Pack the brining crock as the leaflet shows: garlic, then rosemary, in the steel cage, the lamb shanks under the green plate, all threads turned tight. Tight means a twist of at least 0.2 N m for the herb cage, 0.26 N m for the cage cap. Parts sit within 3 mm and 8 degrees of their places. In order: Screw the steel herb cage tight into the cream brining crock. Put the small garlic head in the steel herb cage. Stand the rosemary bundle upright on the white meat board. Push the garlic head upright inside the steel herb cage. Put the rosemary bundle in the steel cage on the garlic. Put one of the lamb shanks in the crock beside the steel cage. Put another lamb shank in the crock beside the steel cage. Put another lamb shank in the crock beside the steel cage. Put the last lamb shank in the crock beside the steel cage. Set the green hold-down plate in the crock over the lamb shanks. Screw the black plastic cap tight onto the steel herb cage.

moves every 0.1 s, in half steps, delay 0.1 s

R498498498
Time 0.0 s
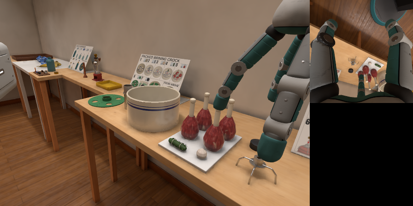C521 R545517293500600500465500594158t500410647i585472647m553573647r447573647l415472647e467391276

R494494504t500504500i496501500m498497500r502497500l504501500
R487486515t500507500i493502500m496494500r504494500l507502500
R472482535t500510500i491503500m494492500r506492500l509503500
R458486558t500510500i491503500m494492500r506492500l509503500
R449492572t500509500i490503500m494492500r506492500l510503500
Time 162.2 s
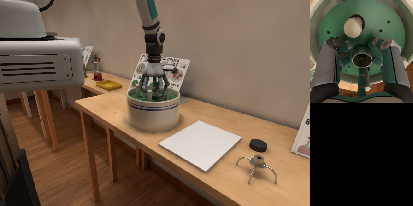C521 R503561452500600500403500476065t500460647i538488647m523532647r476534646l461488646e472416400

R510432492t500489500i511496500m507510500r489515500l483494500
R523438483500502500500t500492500i509497500r492510500l486495500
R551454468500504500500t500495500i505498500r498501501l497499501
R576472453500504500500r502497501l503501501
R590484446500504500500m501501500l505502501
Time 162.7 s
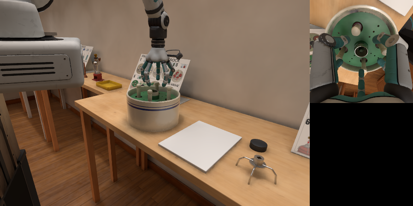C521 R509546449500600500403500477097t500446647i552483647m532544647r464549646l442481646e471407391

R592490446500506500500r502498500l504502500
R590496444498506500500l502501500
R590498444r501499500
R590500446500504498500
R592502446500506498500
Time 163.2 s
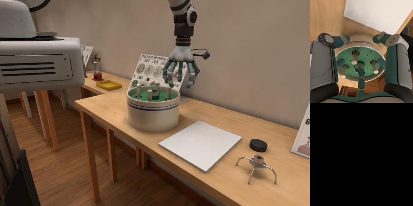C521 R533544435499600500402499481095t500445647i552483647m532545647r467546647l447483647e482409384

R592504444500506498500
R592506444
R592508446500504498500
R590510446500506500500
R588514446500506500500
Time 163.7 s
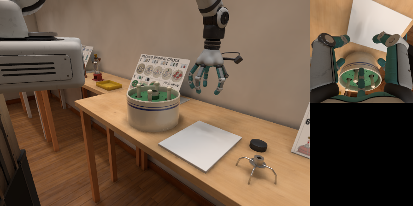C521 R559546420499600500401500486095t500445647i552483647m532545647r468545647l447483647e494416379

R590518446500504498500
R588524446500504498500
R586530446500506498500
R586536448500506498500
R582544450500504498500
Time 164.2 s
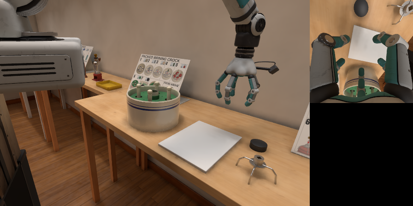C521 R580551408499600500401499490095t500445647i552483647m532545647r468545647l447483647e508429373

R574556455500504498500
R566566459500504498500
R551576468500506498500
R533580479
R515566487500504498500
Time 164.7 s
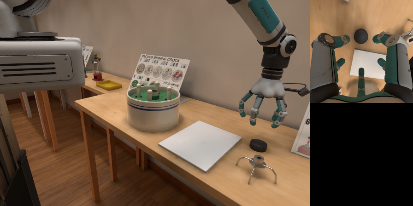C521 R601566396499600500400499494095t500445647i552483647m532545647r468545647l447483647e519452369

R506544494
R500520498
R498506500
hold
hold
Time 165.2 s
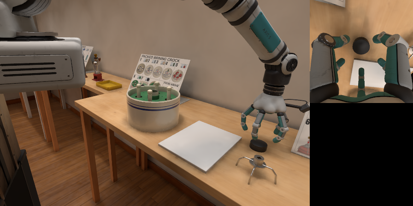C521 R605579394500600500400500497095t500445647i552483647m532545647r468545647l447483647e521463368

hold
hold
R498516498t500503500i497501500m498497500r502497500l503501500
R498536498t500507500i493502500m496494500r504494500l507502500
R498546498t500510500i490503500m494492500r506492500l510503500
R498542498t500511500i489504500m493491500r507491500l511504500
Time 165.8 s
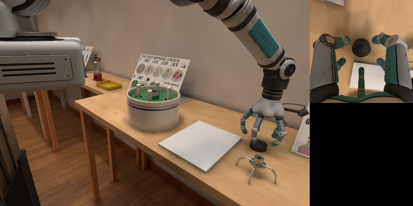C521 R605584394500600500400500497086t500449647i548484647m530541647r470541647l451484647e522466368

R498534498t500511500i489504500m493491500r507490500l511504500
R498524498t500511500i489504500m493490500r507490500l511504500
Rt500511500i489504500m493490500r507490500l511504500
R498502498t500502499i497501499m499498499r502497499l503501499
Rt500506498i491503497m495493497r505493497l508502497
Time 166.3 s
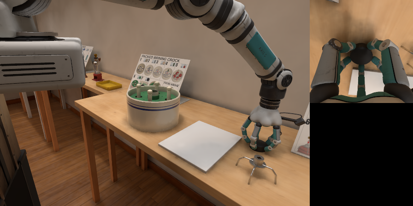C521 R605591394500600500400500497054t500465647i533489647m521528647r479528647l466489647e522474369

Rt500510496i485505494m491488494r509487494l514504494
Rt500514495i481506492m489485493r511485492l517506493
Rt500512495
R498494496
R498478496r511486493
R496456498502498500500
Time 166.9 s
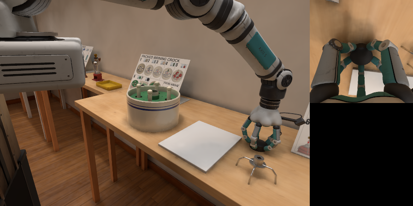C521 R605591394500600500400500497051t500467646i532490646m520527646r480527646l468490646e522474368

R490428500502494500500
R482408499500490500500
R468398501500488500500
R452400502500490500500
R436408505500492502500
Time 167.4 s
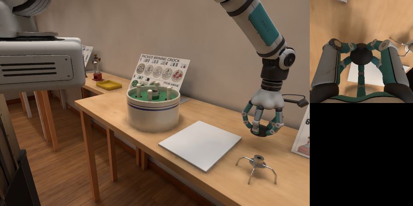C521 R602575394501600500400501492051t500467646i532490646m520527646r480527646l468490646e519453368

R424418507498492502500
R412430512498492502500
R407440518500490502500
R403450522500490502500
R401456526500488502500
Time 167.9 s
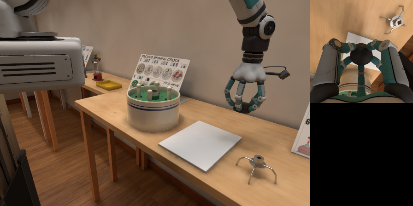C521 R583553397501600500401501484051t500467646i532490646m520527646r480527646l468490646e506424369

R399464530500486502500r512486493
R399470534500484502500
R402474540500484502500
R402478544500484500500
R404484550500486500500
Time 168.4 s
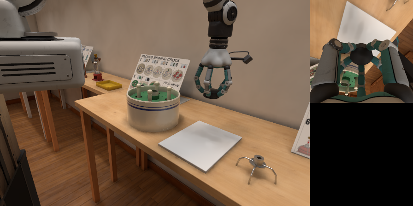C521 R554543407500600500405500470051t500467646i532490646m520527646r480527646l468490646e490408372

R406488554500488502500
R408490558500488502500
R413492562500488502500
R415496568500488502500
R417498572502488502500
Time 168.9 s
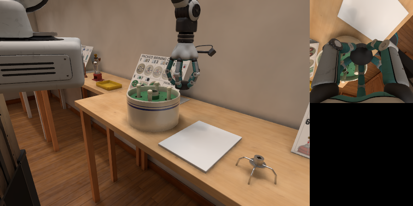C521 R529540423501600500409500458051t500467646i532490646m520527646r480527646l468490646e477402377

R421500575502488500500
R425502575502488500500
R431510577500488502500
R441516571500490502500
R458524550502492500500
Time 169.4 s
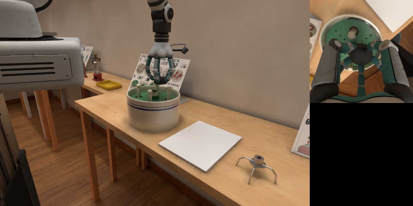C521 R509541444500600500414500448051t500467646i532490646m520527646r480527646l468490646e469404387

R475524527502494500500
R490514510
hold
hold
hold
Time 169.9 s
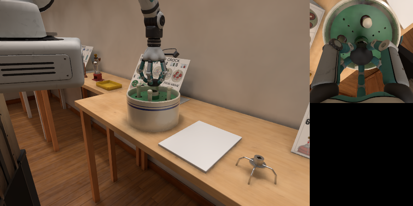C521 R503546452500600500417500444051t500467646i532490646m520527646r480527646l468490646e468407393

R498516496
R500532496
R500534498
R500526498m489486493r513487493l516504494
R498520498
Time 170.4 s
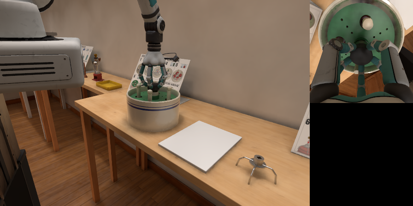C521 R503552452500600500417500445051t500467646i532490646m520527646r480527646l468490646e469410396

R498516496
R498508498
hold
hold
R500498498502516500500
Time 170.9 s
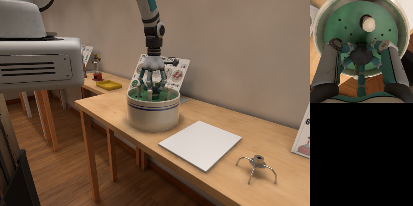C521 R503556452500600500417500445051t500467646i532490646m520527646r481528646l468490646e470412398

R500498498502536500500
R498498498500564500500
R498498498500590500500
R498498498500602500500
R498498498502604500500
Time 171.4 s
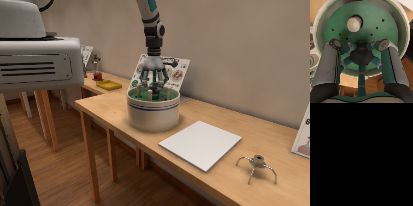C521 R503556452500600500401500486051t500467646i532490646m520527646r481528646l468490646e470412398

R498498498502604500500i483507492m488487493r511486493l515504494
R498498496500606500500
R498498498500606500500
R498498498500604500500
R498498498500604500500
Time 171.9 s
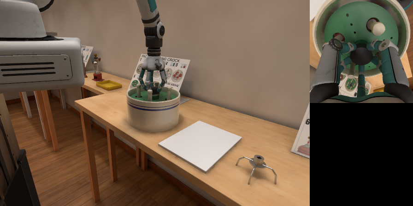C521 R503556452500600500433500574051t500467646i532490646m520527646r481527646l468490646e470412398

R498498498500606500500
R498498498502606500500
R498498498502604500500
R498498498500604500500
R498498498500606500500
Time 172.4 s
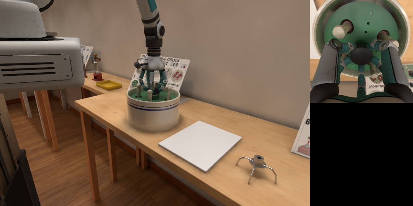C521 R503556452500600500514500599051t500467646i532490646m520527646r480527646l468490646e470412398

R498498498500606500500
R498498498502604500500
R498498498502604500500
R498498498500606502500
R498498498500606502500
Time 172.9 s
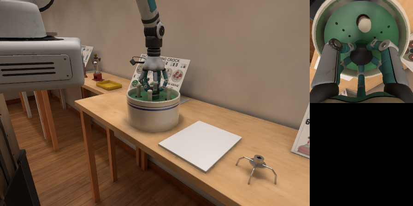C521 R503556452500600500594499535051t500467646i532490646m520527646r480527646l468490646e470412398

R498498498500604500500
R498498498500604500500
R498498498502606500500
R498498498502606500500
R498498498500604500500
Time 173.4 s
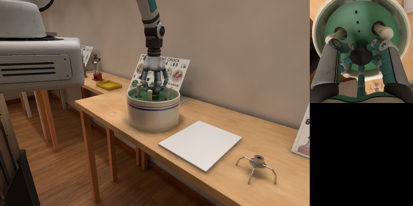C521 R503556452500600500582500442051t500467645i532490646m520527646r480527646l468490646e470413398

R498498498500604500500
R498498498500606500500
R498498498502606500500t500511496i483506493r513486492
R498498498502598500500
R498498498500562500500
